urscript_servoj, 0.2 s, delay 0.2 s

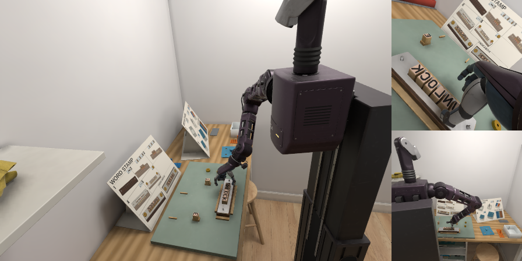R joints 7 68 -79 111 -32 -40 115, 270 -250 87, 2 14 -99, 100 -3 2, 45, tips 13 0 101, 13 79 102, 5 37 63, -9 34 55, -19 34 48. Torso joints 888. Base. Camera 324 617 835, 6 -89 -45, -99 -1 -11
servoj([0.1273, 1.1844, -1.3714, 1.9322, -0.5597, -0.6956, 2.0147])
rq_move(112)
set_thumb([0.013, 0.000, 0.101])
set_index([0.013, 0.079, 0.102])
set_middle([0.005, 0.037, 0.063])
set_ring([-0.009, 0.034, 0.055])
set_little([-0.019, 0.034, 0.048])
set_torso([0.888])
set_base([0.000, 0.000, 0.0000])

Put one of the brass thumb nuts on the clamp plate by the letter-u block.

servoj([0.0472, 1.3113, -1.1832, 1.7345, -1.0245, -0.1649, 2.1880])
set_middle([0.005, 0.036, 0.063])
set_little([-0.018, 0.034, 0.050])
